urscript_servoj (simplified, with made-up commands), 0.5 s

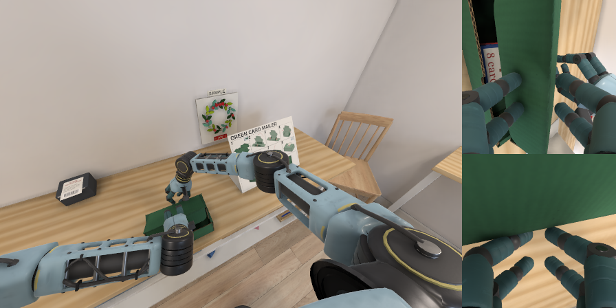R joints 74 13 -94 55 94 -55 -50, 596 -13 873, 13 37 -92, 2 93 37, 11, tips 19 -14 131, 19 14 131, -19 14 131, -19 -14 131. L joints 79 18 -110 118 26 -89 -70, 447 1 939, 72 -2 -70, 70 -1 72, 36, tips 19 26 131, 19 -26 131, -19 -25 131, -19 26 131. Torso joints 751. Base. Camera 129 -40 1461, 68 -36 -64, -47 -88 0
right: servoj([1.2862, 0.2335, -1.6353, 0.9543, 1.6341, -0.9567, -0.8719])
right: rq_move(229)
right: set_thumb([0.019, -0.014, 0.131])
right: set_index([0.019, 0.014, 0.131])
right: set_middle([-0.019, 0.014, 0.131])
right: set_ring([-0.019, -0.014, 0.131])
left: servoj([1.3874, 0.3067, -1.9119, 2.0544, 0.4461, -1.5523, -1.2233])
left: rq_move(173)
left: set_thumb([0.019, 0.026, 0.131])
left: set_index([0.019, -0.026, 0.131])
left: set_middle([-0.019, -0.025, 0.131])
left: set_ring([-0.019, 0.026, 0.131])
set_torso([0.751])
set_base([0.000, 0.000, 0.0000])

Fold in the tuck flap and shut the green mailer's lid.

right: servoj([1.2868, 0.2356, -1.6367, 0.9602, 1.6324, -0.9559, -0.8643])
right: rq_move(228)
right: set_thumb([0.019, -0.013, 0.131])
left: servoj([1.3448, 0.2894, -1.9508, 2.0231, 0.4025, -1.5382, -1.1982])
left: rq_move(171)
left: set_index([0.019, -0.027, 0.131])
left: set_middle([-0.019, -0.027, 0.132])
set_base([0.000, 0.000, -0.0003])
